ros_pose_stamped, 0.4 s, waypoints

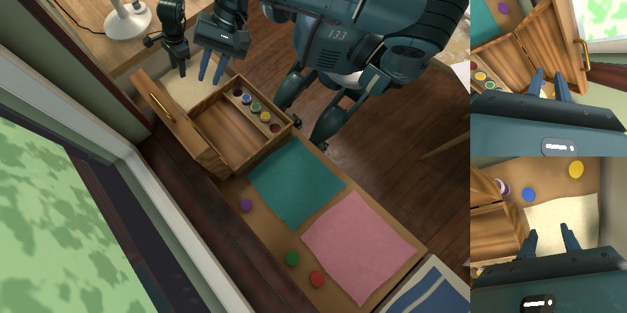R 470 -320 156, 25 0 -97, 2 -100 1, 46. L 487 -23 393, 57 -2 -82, 65 -60 46, 24. Base. Camera 635 324 829, -14 -33 -93, -77 63 -10
right_pose: {position: {x: 0.4695, y: -0.3197, z: 0.1557}, orientation: {x: 0.992, y: 0.009, z: 0.126, w: 0.002}}
right_gripper: {position: 0.0463}
left_pose: {position: {x: 0.4865, y: -0.0231, z: 0.3932}, orientation: {x: 0.856, y: 0.422, z: 0.264, w: 0.141}}
left_gripper: {position: 0.0239}
base: {forward: 0.0000, left: 0.0000, turn_left: 0.000}

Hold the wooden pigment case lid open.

right_pose: {position: {x: 0.4695, y: -0.3196, z: 0.1558}, orientation: {x: 0.992, y: 0.009, z: 0.126, w: 0.002}}
left_pose: {position: {x: 0.5524, y: -0.0419, z: 0.4040}, orientation: {x: 0.731, y: 0.583, z: 0.273, w: 0.226}}
base: {forward: -0.0001, left: 0.0000, turn_left: 0.000}
